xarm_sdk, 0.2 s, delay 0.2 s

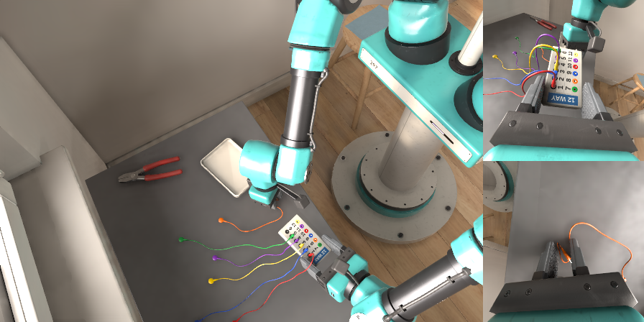R 654 46 14, -7 11 -99, 85 53 0, 23. L 656 235 85, 21 -94 -27, -98 -22 0, 60. Camera 860 405 1016, -17 -44 -88, -85 51 -9
right.set_servo_cartesian([653.8, 45.6, 14.4, 180.0, -7.2, 122.1])
right.set_gripper_position(210)
left.set_servo_cartesian([655.7, 234.7, 84.8, 179.0, -74.2, -76.5])
left.set_gripper_position(540)

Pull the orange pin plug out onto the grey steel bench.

right.set_servo_cartesian([653.9, 45.6, 37.5, 180.1, -7.4, 122.1])
right.set_gripper_position(212)
left.set_servo_cartesian([655.7, 234.8, 85.2, 179.0, -74.3, -76.6])
left.set_gripper_position(451)
